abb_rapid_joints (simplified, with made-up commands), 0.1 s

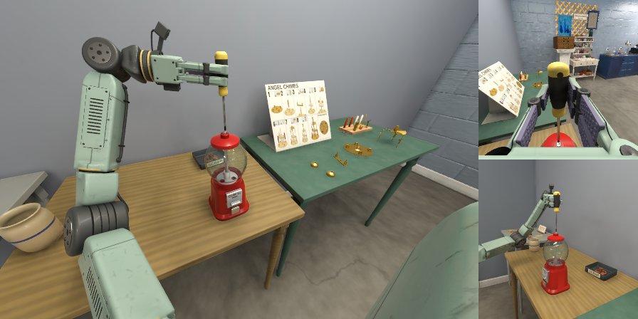R joints -17 89 30 78 45 84 31, 639 -260 479, -41 -90 -11, -91 41 -1, 31. Torso joints 618. Base. Camera 230 -49 521, 70 -46 -55, -55 -83 0
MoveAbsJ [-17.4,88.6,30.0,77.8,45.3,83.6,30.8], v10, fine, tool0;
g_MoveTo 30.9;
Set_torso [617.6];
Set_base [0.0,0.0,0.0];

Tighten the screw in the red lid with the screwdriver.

MoveAbsJ [-22.8,87.5,31.4,87.3,50.8,74.7,24.1], v400, fine, tool0;
g_MoveTo 18.8;
Set_base [0.1,0.0,0.0];
